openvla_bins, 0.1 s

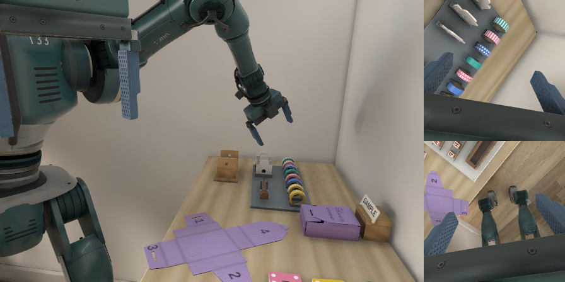R -137 -27 295, -2 96 27, -72 18 -67, 110. L 196 -34 920, 44 70 56, 79 -60 13, 110. Base. Camera 1186, 2 -96 -27

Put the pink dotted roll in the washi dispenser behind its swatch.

128 128 128 128 128 128 255 127 136 123 122 140 146 255 128 128 128
